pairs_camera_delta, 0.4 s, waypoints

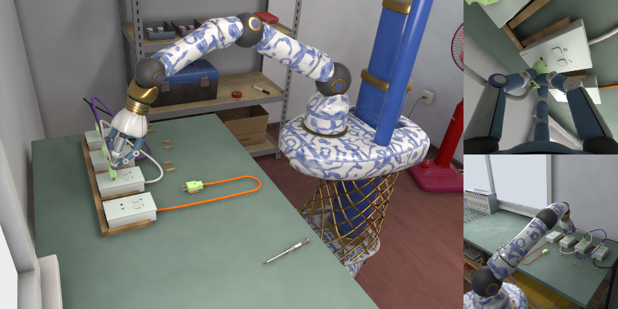R -301 20 1045, -41 87 27, 77 49 -41, 6, tips 0 -16 147, 2 1 142, -11 11 147. Base. Camera 686, 5 -84 -54

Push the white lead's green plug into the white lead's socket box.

position x=+0 y=+9 z=+5 grip=-6 thumb thumb_x=+0 thumb_y=+17 thumb_z=-8 index index_x=-11 index_y=-6 index_z=-8 middle middle_x=+20 middle_y=-15 middle_z=-14 | base forward=+0 left=+0 turn_left=+0.0
